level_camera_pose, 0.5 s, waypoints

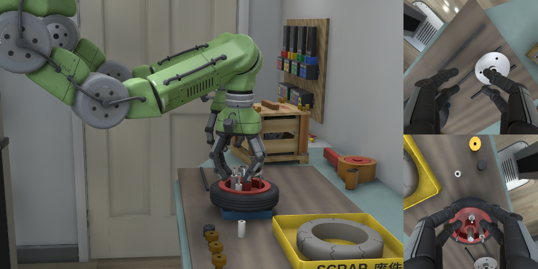R 81 321 1043, 0 100 1, -95 0 31, 32, tips 19 -24 146, 18 24 147, -18 25 147, -18 -25 146. L 70 325 1332, 0 100 0, 64 0 77, 45, tips 19 30 147, 18 -31 147, -18 -30 146, -18 30 146. Base. Camera 442, 0 22 98, 100 -1 0
R520580511500600501405500531032t500500500i500500500m500500500r500500500 L518581583500600500564500577045t500500500i500500500m500500500r500500500 B500500500

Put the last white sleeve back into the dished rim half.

R524584499500600501417500444032i500501500 Lr500499500
